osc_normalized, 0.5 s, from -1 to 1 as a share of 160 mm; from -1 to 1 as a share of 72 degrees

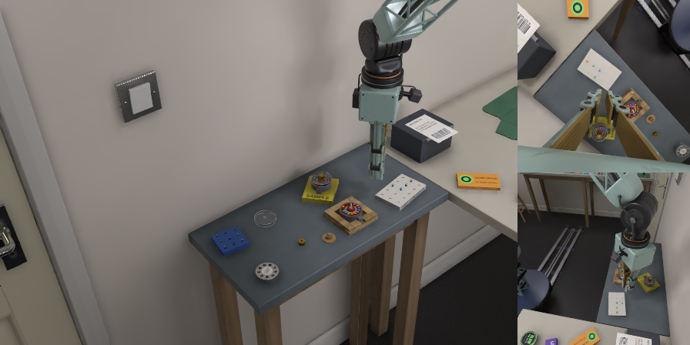R 912 -245 84, 0 1 -100, -61 79 1, 12. Camera 70 636 990, 67 -43 -60, -58 -81 -7

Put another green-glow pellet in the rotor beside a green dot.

[-0.013, -0.216, -0.223, -0.003, -0.001, -0.027, 0.86]
